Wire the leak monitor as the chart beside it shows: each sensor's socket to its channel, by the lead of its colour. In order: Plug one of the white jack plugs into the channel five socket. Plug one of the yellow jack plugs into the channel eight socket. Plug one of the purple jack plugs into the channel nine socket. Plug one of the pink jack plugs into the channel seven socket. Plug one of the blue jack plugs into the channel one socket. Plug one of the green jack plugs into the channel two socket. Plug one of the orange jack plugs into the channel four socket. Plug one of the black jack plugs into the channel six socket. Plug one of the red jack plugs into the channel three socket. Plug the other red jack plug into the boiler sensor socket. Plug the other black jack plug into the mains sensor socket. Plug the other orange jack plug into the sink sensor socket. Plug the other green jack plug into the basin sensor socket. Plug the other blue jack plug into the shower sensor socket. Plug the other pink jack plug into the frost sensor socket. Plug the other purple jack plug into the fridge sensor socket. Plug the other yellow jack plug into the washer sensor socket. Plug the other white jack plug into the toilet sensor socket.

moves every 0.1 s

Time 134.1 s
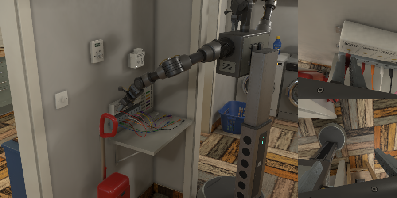C519 R667573855500600500547500589110e734505864 L450684731445577534553500585010e532598675

L490499507
L490499507
L489499507
L489499507
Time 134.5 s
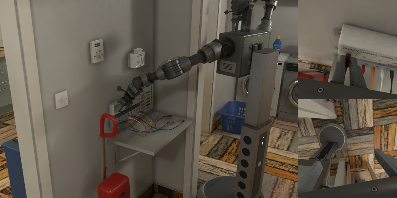C519 R668573855500600500546500589110e734505864 L448684732446578533553501585010e531602678

L490499507
hold
L495499504
L499499501
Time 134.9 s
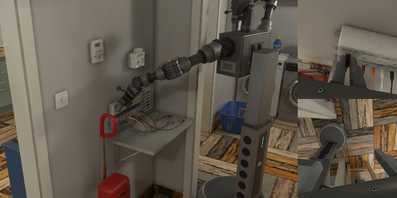C519 R667572855500600500546500589110e734505864 L448684732446577533553501585010e531602678

L501498500
L502498500
L503498500501500500500
hold
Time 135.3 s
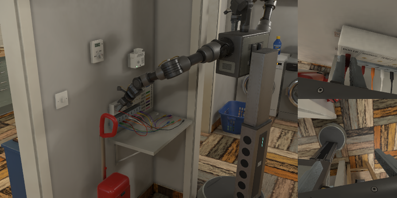C519 R667573855500600500547500588110e734505864 L448684732445577533553500585010e531600677

hold
L501499500500500500500 B500500500
hold
hold
hold
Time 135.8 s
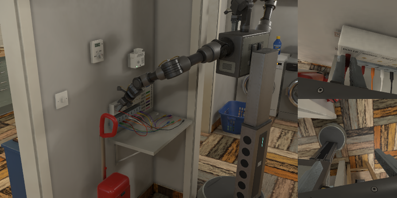C519 R667573855500600500547500588110e734505864 L448684732445577533552500585010e531601677

L501499500500500500511
hold
hold
hold
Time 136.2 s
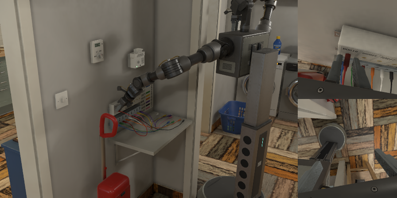C519 R667573855500600500547500588110e734505864 L448684732445577533552500585021e531600677

L501499500
L508492501500502500500
L518483503501504500500
L533485511500507500500
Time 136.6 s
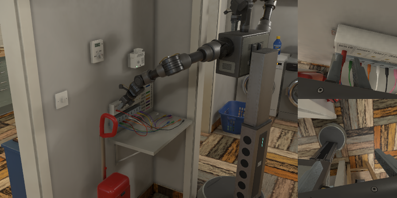C519 R667573855500600500547500588110e734505864 L453680733446577536555500583021e532595675

L546495522500510500500
L552502529500513500500
L553504531500514500503
L552504531501514500500
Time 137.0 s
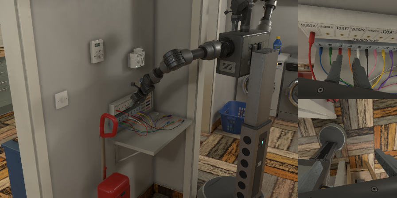C519 R667573856500600500547500588110e734505864 L474680744453577544569501572024e533587672

L553505531501514500500
L553506530500514500500
L553507530500514500500
L552509530500514499500
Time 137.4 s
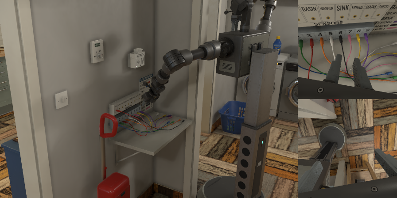C519 R667573855500600500547500588110e734505864 L496683755462577552582501558024e533588672

L552512531500514499500
L552515530500514500500
L551518529501515500500
L551520528501515500500
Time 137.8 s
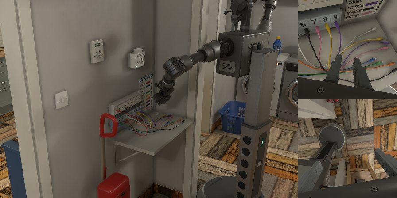C519 R667573856500600500547500588110e734505864 L517689767474576559592500540024e534598673

L550522528500514500500
L549525527500514500500
L547527527500514499500
L547529526500514499500
